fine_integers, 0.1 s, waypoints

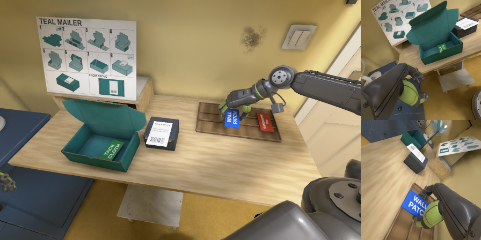R 417 -420 960, 11 -9 -99, 61 79 -1, 50, tips 15 15 124, 24 80 125, 6 80 125, -10 42 56, -22 42 51. L 412 299 997, -8 -16 -98, -91 42 0, 30, tips 14 -25 124, 24 -69 126, 6 -69 125, -10 -40 66, -22 -39 59. Base. Head -26 46. Camera 94 -35 1413, 63 -30 -72, -43 -90 0
41696,-41989,96033,9679,28485,-781,5049,1480,1461,12416,2390,8032,12541,618,7987,12540,-1029,4187,5627,-2182,4172,5095,41229,29926,99653,16127,-25094,1417,2980,1444,-2454,12383,2370,-6944,12567,621,-6924,12512,-960,-3966,6603,-2164,-3878,5914,0,0,0,-4493,7976

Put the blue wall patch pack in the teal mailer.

40057,-31957,97704,9242,28681,-633,3591,1587,3260,12117,2270,7369,12429,597,6878,12268,-1034,4287,5581,-2130,4130,5117,41224,29931,99647,15998,-25258,1396,3075,1459,-2459,12385,2366,-6935,12566,622,-6891,12472,-959,-3962,6527,-2082,-3894,5741,9,-30,1,-4473,7979
